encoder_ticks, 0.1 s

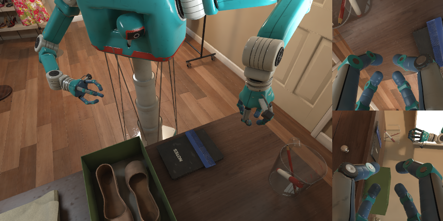R joints 18 42 -48 109 124 -37 -43, 326 -42 117, 1 99 -11, 68 8 73, 34, tips 0 -24 123, 24 0 123, 0 24 123, -24 0 123. L joints 87 103 -98 106 -84 79 -7, 357 555 216, -5 15 -99, 90 -43 -11, 24, tips 0 19 123, 19 0 123, 0 -19 123, -19 0 123. Torso joints 581. Camera 824 478 663, -65 -28 -71, -36 93 -3
2255,2531,1505,3290,3455,1627,1562,34,0,-24,123,24,0,123,0,24,123,-24,0,123,3038,3218,929,3252,1088,2946,1964,24,0,19,123,19,0,123,0,-19,123,-19,0,123,581

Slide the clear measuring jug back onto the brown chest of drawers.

2255,2532,1505,3290,3455,1628,1563,34,0,-24,123,24,0,123,0,24,123,-24,0,123,3039,3224,933,3275,1090,2952,1981,24,0,20,123,19,0,123,0,-19,123,-19,0,123,581
